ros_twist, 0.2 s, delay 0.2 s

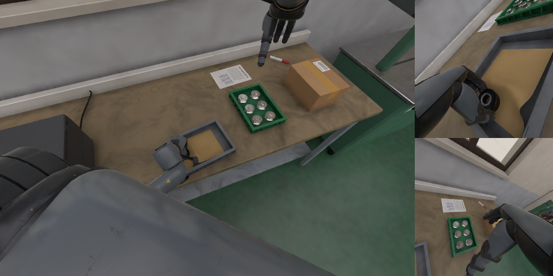R 583 64 1265, 0 0 -100, 100 0 0, 96, tips 17 -13 122, 29 106 123, 6 107 125, -18 107 121. L 383 267 843, 2 0 -100, -92 -39 -1, 38, tips 17 -14 124, 26 -70 124, 6 -66 125, -14 -63 121. Camera 112 28 1546, 47 21 -86, 41 -91 0

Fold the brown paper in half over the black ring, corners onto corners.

right_twist: {linear: {x: 0.000, y: 0.000, z: 0.000}, angular: {x: 0.00, y: 0.00, z: 0.00}}
right_gripper: {position: 0.096}
right_thumb: {thumb_x: 0.000, thumb_y: 0.000, thumb_z: 0.000}
right_index: {index_x: 0.000, index_y: 0.000, index_z: 0.000}
right_middle: {middle_x: 0.000, middle_y: 0.000, middle_z: 0.000}
right_ring: {ring_x: 0.000, ring_y: 0.000, ring_z: 0.000}
left_twist: {linear: {x: 0.000, y: 0.000, z: 0.000}, angular: {x: 0.00, y: 0.00, z: 0.00}}
left_gripper: {position: 0.044}
left_thumb: {thumb_x: 0.000, thumb_y: 0.009, thumb_z: 0.000}
left_index: {index_x: 0.000, index_y: -0.011, index_z: 0.001}
left_middle: {middle_x: 0.000, middle_y: -0.009, middle_z: 0.001}
left_ring: {ring_x: 0.000, ring_y: -0.007, ring_z: 0.000}
